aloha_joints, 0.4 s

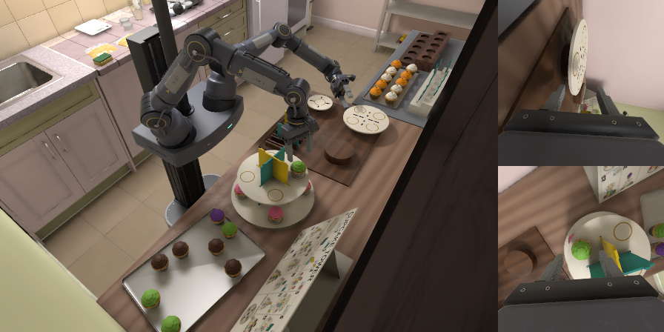R joints -42 52 -36 69 2 64 39, 584 -50 220, 16 -7 -98, -39 -92 0, 69. L joints 76 69 46 58 26 65 -30, 537 508 76, 73 -65 -21, 16 -14 98, 61. Torso joints 589. Base. Camera 920 -751 988, -42 53 -73, 81 58 -4
[1.331, 1.206, 0.803, 1.013, 0.446, 1.139, -0.519, 0.56, -0.738, 0.906, -0.630, 1.199, 0.037, 1.110, 0.682, 0.63, 0.589, 0.000, 0.000, 0.000]

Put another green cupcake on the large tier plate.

[1.330, 1.205, 0.802, 1.013, 0.446, 1.138, -0.517, 0.56, -0.732, 0.773, -0.702, 1.210, 0.005, 1.193, 0.630, 0.63, 0.589, 0.000, 0.000, 0.000]
